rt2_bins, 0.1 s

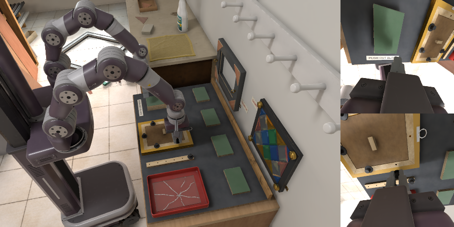R 477 -263 81, -1 -1 -100, 99 -16 -1, 13. L 425 40 109, -6 -32 -95, -16 -93 33, 0. Base. Camera 261 -909 923, 20 68 -71, 94 -33 -5

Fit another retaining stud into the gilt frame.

0 128 130 124 128 128 128 255 128 128 128 128 128 128 255 128 128 128
